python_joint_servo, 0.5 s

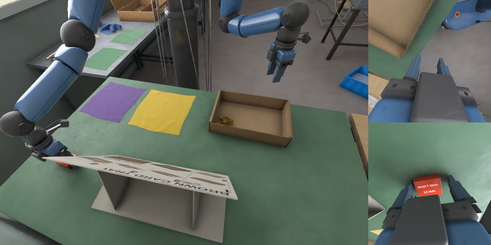R joints 36 40 35 0 -75 -10, 531 -544 18, 0 0 -100, -44 -90 0, 90. L joints 23 -10 125 -1 -115 -113, 334 324 127, -1 1 -100, -100 0 1, 44. Torso joints 751. Base. Camera 899 -72 578, -64 0 -76, 11 99 -9
right.servo_j([0.629, 0.700, 0.603, 0.000, -1.304, -0.171])
right.gripper.move(0.090)
left.servo_j([0.396, -0.176, 2.179, -0.012, -2.009, -1.967])
left.gripper.move(0.044)
torso.move(0.751)
base.move(0.000, 0.000, 0.000)

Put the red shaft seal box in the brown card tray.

right.servo_j([0.628, 0.705, 0.581, -0.001, -1.285, -0.162])
right.gripper.move(0.087)
